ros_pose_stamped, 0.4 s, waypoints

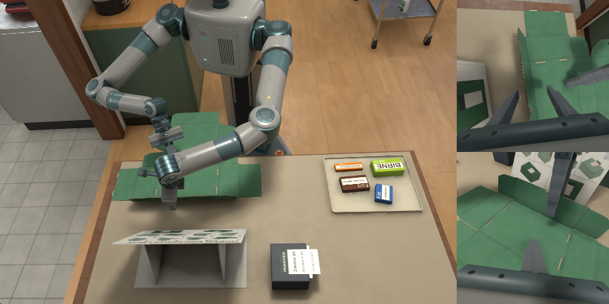R 598 22 26, 46 47 -75, 72 -70 0, 0. L 721 76 53, -15 -25 -96, -90 -37 24, 75. Base. Camera 1229 644 1138, -54 -33 -77, -41 91 -10
right_pose: {position: {x: 0.5979, y: 0.0217, z: 0.0256}, orientation: {x: -0.862, y: -0.365, z: -0.324, w: 0.136}}
right_gripper: {position: 0.0000}
left_pose: {position: {x: 0.7210, y: 0.0758, z: 0.0526}, orientation: {x: 0.828, y: -0.540, z: 0.005, w: 0.149}}
left_gripper: {position: 0.0752}
base: {forward: 0.0000, left: 0.0000, turn_left: 0.000}

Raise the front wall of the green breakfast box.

right_pose: {position: {x: 0.5921, y: 0.0158, z: 0.0679}, orientation: {x: -0.865, y: -0.366, z: -0.315, w: 0.133}}
right_gripper: {position: 0.0386}
left_pose: {position: {x: 0.7219, y: 0.0759, z: 0.0517}, orientation: {x: 0.829, y: -0.540, z: 0.005, w: 0.149}}
left_gripper: {position: 0.0351}
base: {forward: -0.0002, left: -0.0002, turn_left: 0.000}
